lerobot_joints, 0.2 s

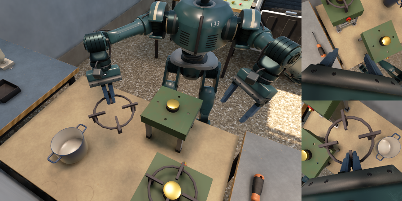R joints 82 46 -53 83 -100 99 -2, 569 -277 284, 30 21 -93, 56 -83 0, 8. L joints 87 33 -53 85 -95 101 -2, 546 147 326, 25 -32 -91, -78 -63 1, 80. Torso joints 353. Base. Camera 990 -11 803, -65 -17 -74, -24 97 -2
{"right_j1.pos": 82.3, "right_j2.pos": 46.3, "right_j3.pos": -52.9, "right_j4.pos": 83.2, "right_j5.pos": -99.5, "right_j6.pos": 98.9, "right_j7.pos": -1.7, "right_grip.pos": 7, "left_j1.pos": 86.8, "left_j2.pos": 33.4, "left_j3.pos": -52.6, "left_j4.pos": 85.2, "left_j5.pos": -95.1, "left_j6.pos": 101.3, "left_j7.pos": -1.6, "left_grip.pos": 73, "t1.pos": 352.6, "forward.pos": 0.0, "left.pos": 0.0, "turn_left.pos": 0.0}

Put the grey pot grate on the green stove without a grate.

{"right_j1.pos": 81.8, "right_j2.pos": 47.9, "right_j3.pos": -50.8, "right_j4.pos": 88.1, "right_j5.pos": -94.4, "right_j6.pos": 100.4, "right_j7.pos": -5.9, "right_grip.pos": 0, "left_j1.pos": 86.8, "left_j2.pos": 33.4, "left_j3.pos": -52.6, "left_j4.pos": 85.3, "left_j5.pos": -95.1, "left_j6.pos": 101.3, "left_j7.pos": -1.5, "left_grip.pos": 73, "t1.pos": 352.8, "forward.pos": 0.1, "left.pos": 0.1, "turn_left.pos": 0.0}
